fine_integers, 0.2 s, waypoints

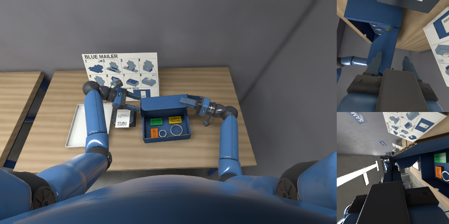R 502 -84 238, 34 94 0, 2 0 -100, 7. L 531 142 184, 0 -82 -58, 100 0 1, 60. Base. Head -2 61. Camera 94 -2 876, 48 -2 -88, -3 -100 0
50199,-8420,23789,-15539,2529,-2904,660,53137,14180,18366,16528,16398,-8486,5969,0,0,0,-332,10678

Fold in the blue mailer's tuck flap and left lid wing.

50237,-8333,24105,-15654,3334,-2265,0,53230,12053,18512,16459,16377,-8594,5554,12,11,1,-345,10680
